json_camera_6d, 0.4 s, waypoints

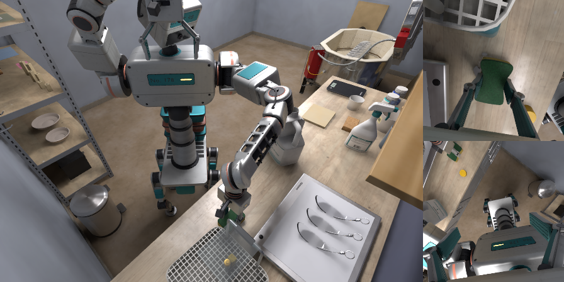R -129 -273 732, 1 71 70, -100 3 -2, 144. L 75 289 836, 1 72 70, -70 -50 52, 47. Camera 824, -1 -71 -70
{"right": {"position": [-0.129, -0.273, 0.732], "rotation": [0.038, 0.700, -0.713, -0.999, 0.033, -0.021], "gripper": 0.144}, "left": {"position": [0.075, 0.289, 0.836], "rotation": [-0.717, 0.488, -0.498, -0.697, -0.495, 0.518], "gripper": 0.047}}

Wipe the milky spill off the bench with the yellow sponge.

{"right": {"position": [-0.129, -0.272, 0.732], "rotation": [0.039, 0.700, -0.713, -0.999, 0.033, -0.022], "gripper": 0.144}, "left": {"position": [0.080, 0.312, 0.815], "rotation": [-0.717, 0.489, -0.496, -0.697, -0.499, 0.515], "gripper": 0.046}}
